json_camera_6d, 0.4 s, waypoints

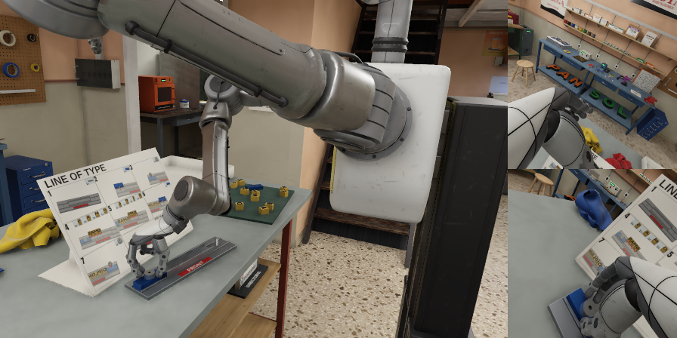R -257 252 901, -4 96 28, -99 -7 11, 30, tips 15 27 134, 26 73 136, 7 74 135, -11 43 71. L -268 -280 776, -21 32 93, 95 -15 26, 104, tips 9 10 133, 25 -112 135, 6 -113 135, -11 -113 131. Base. Camera 542, 4 -96 -27
{"right": {"position": [-0.257, 0.252, 0.901], "rotation": [-0.130, 0.274, -0.953, -0.991, -0.075, 0.113], "gripper": 0.030, "thumb": [0.015, 0.027, 0.134], "index": [0.026, 0.073, 0.136], "middle": [0.007, 0.074, 0.135], "ring": [-0.011, 0.043, 0.071]}, "left": {"position": [-0.268, -0.280, 0.776], "rotation": [-0.219, -0.937, 0.272, 0.953, -0.147, 0.264], "gripper": 0.104, "thumb": [0.009, 0.010, 0.133], "index": [0.025, -0.112, 0.135], "middle": [0.006, -0.113, 0.135], "ring": [-0.011, -0.113, 0.131]}, "base": [0.000, 0.000, 0.000]}

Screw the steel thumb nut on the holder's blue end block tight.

{"right": {"position": [-0.256, 0.252, 0.902], "rotation": [0.180, 0.276, -0.944, -0.983, 0.013, -0.184], "gripper": 0.030, "thumb": [0.015, 0.027, 0.134], "index": [0.026, 0.073, 0.136], "middle": [0.006, 0.074, 0.135], "ring": [-0.011, 0.044, 0.072]}, "left": {"position": [-0.268, -0.280, 0.775], "rotation": [-0.220, -0.937, 0.272, 0.953, -0.147, 0.264], "gripper": 0.104, "thumb": [0.009, 0.010, 0.133], "index": [0.025, -0.112, 0.135], "middle": [0.006, -0.113, 0.135], "ring": [-0.011, -0.113, 0.131]}, "base": [0.000, 0.000, 0.000]}
